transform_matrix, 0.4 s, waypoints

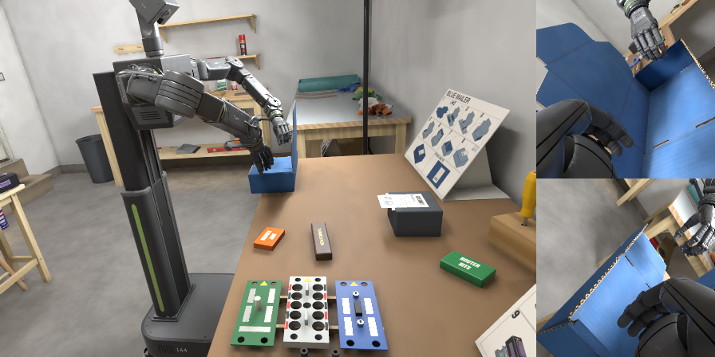R 405 -95 942, 19 -5 -98, -1 100 -5, 37, tips 13 15 104, 18 65 105, 3 65 105, -10 65 102, -23 66 92. L 438 225 948, 13 -33 -93, -35 87 -36, 43, tips 13 -11 105, 18 -67 106, 3 -67 105, -10 -67 103, -23 -69 92. Base. Camera 619 -1187 1360, -16 91 -38, 99 14 -10
right matrix: -0.981 -0.014 0.193 0.405 -0.023 0.999 -0.046 -0.095 -0.192 -0.049 -0.980 0.942; gripper: 0.037; thumb: 0.013 0.015 0.104; index: 0.018 0.065 0.105; middle: 0.003 0.065 0.105; ring: -0.010 0.065 0.102; little: -0.023 0.066 0.092
left matrix: -0.928 -0.348 0.131 0.438 -0.372 0.866 -0.334 0.225 0.002 -0.359 -0.933 0.948; gripper: 0.043; thumb: 0.013 -0.011 0.105; index: 0.018 -0.067 0.106; middle: 0.003 -0.067 0.105; ring: -0.010 -0.067 0.103; little: -0.023 -0.069 0.092
base: 0.000 0.000 0.000

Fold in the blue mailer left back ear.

right matrix: -0.967 0.250 0.053 0.401 0.246 0.967 -0.061 -0.080 -0.066 -0.046 -0.997 0.955; gripper: 0.049; thumb: 0.013 0.009 0.104; index: 0.018 0.069 0.105; middle: 0.003 0.070 0.105; ring: -0.010 0.070 0.102; little: -0.023 0.073 0.092
left matrix: -0.940 -0.312 0.136 0.503 -0.340 0.861 -0.377 0.239 0.000 -0.401 -0.916 0.911; thumb: 0.013 -0.012 0.105; index: 0.018 -0.066 0.106; middle: 0.004 -0.068 0.105; little: -0.023 -0.068 0.092
